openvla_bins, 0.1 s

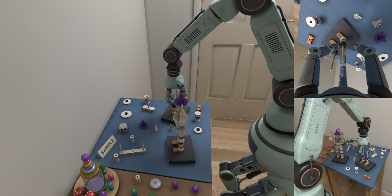R 135 9 1042, 9 80 59, -97 -5 22, 31, tips 0 -23 147, 20 12 147, -20 12 147. Base. Camera 1549, -8 -81 -59

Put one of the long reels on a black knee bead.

123 115 124 128 129 129 68 128 128 128 128 128 128 128 128 128 128 128 128
